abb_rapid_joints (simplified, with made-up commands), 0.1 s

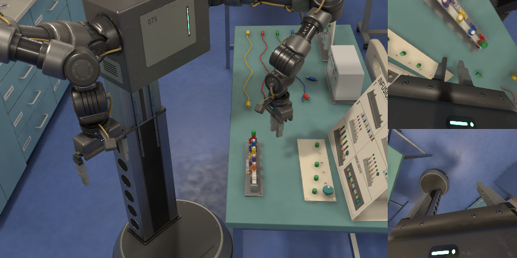R joints -19 123 17 139 -62 16 153, 334 -425 342, 0 0 -100, 0 -100 0, 110. L joints 90 27 -123 121 -61 -15 -112, 400 208 114, 0 0 -100, -93 36 0, 26. Torso joints 893. Camera 1141 -854 1138, -58 53 -62, 71 70 -6
T_ROB_R: MoveAbsJ [-19.4,123.1,16.7,138.7,-62.3,15.8,153.1], v10, fine, tool0;
T_ROB_R: g_MoveTo 110.0;
T_ROB_L: MoveAbsJ [90.3,27.3,-122.5,120.6,-61.4,-15.4,-112.2], v10, fine, tool0;
T_ROB_L: g_MoveTo 25.8;
Set_torso [893.1];

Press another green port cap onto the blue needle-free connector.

T_ROB_R: MoveAbsJ [-19.2,123.1,16.7,138.6,-62.4,16.0,153.1], v10, fine, tool0;
T_ROB_L: MoveAbsJ [91.6,28.9,-122.4,110.5,-59.7,-9.2,-122.7], v500, fine, tool0;
Set_torso [891.9];
